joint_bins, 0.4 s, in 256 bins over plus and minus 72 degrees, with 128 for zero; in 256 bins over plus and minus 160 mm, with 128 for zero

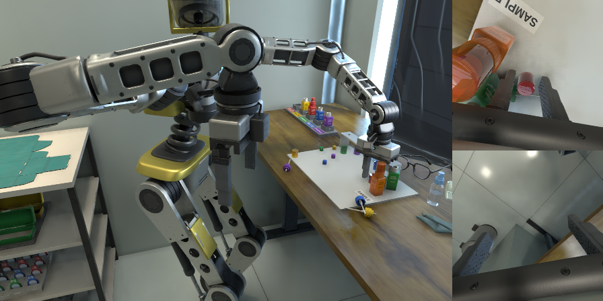R joints 33 102 -15 128 -71 98 -146, 282 -370 287, 0 0 -100, 0 100 0, 110. L joints 86 29 -113 75 -87 65 -77, 513 174 31, 0 0 -100, -84 55 0, 35. Torso joints 388. Base. Camera 451 -810 569, -36 82 -44, 92 38 -3

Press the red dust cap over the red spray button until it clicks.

128 128 128 128 128 128 128 255 129 129 128 129 128 129 129 0 128 128 128 128
